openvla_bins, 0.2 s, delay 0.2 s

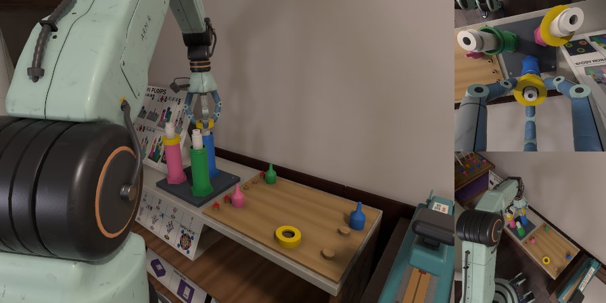R -70 -95 852, 4 92 39, -16 -38 91, 49, tips 0 -32 146, 28 17 146, -28 16 145. Base. Camera 448, -5 -92 -40

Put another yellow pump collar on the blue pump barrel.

129 135 131 128 128 128 61 128 128 128 128 128 128 128 128 128 128 128 128
